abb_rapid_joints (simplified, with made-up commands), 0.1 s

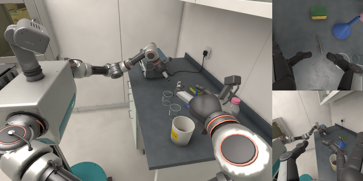R joints 71 32 -20 67 -57 88 -127, 616 -215 444, 4 100 -7, 98 -5 -20, 38, tips 0 -36 145, 23 102 129, 0 20 147, -23 102 129. L joints 57 36 -22 86 -138 97 -71, 720 338 142, 56 -2 -83, 5 -100 5, 36, tips 0 32 130, 23 -102 129, 0 -22 131, -23 -102 129. Torso joints 675. Base. Camera 422 -562 689, 6 81 -58, 100 -8 -1
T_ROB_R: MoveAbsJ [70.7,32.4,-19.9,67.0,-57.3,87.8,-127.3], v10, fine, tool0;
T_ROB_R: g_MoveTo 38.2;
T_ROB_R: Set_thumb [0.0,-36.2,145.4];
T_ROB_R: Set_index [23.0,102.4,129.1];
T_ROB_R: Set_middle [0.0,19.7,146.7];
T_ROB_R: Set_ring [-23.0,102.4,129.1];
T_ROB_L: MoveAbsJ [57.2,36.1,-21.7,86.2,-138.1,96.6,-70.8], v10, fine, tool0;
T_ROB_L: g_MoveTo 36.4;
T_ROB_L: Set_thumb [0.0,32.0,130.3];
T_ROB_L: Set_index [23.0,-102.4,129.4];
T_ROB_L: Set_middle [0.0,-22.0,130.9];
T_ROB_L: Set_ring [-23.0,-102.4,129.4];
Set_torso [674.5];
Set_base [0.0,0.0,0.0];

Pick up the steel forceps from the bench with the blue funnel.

T_ROB_R: MoveAbsJ [70.6,32.4,-19.8,67.0,-57.2,87.8,-127.4], v10, fine, tool0;
T_ROB_R: g_MoveTo 25.0;
T_ROB_R: Set_thumb [0.0,-23.6,145.4];
T_ROB_R: Set_index [23.0,102.4,129.0];
T_ROB_R: Set_middle [0.0,17.2,146.7];
T_ROB_R: Set_ring [-23.0,102.4,129.0];
T_ROB_L: MoveAbsJ [63.0,32.9,-31.6,74.6,-140.2,95.4,-65.7], v500, fine, tool0;
T_ROB_L: g_MoveTo 29.7;
T_ROB_L: Set_thumb [0.0,25.7,129.5];
T_ROB_L: Set_index [23.0,-102.2,128.7];
T_ROB_L: Set_middle [0.0,-21.0,130.9];
T_ROB_L: Set_ring [-23.0,-102.2,128.7];
Set_torso [675.5];
Set_base [-0.1,0.0,0.0];
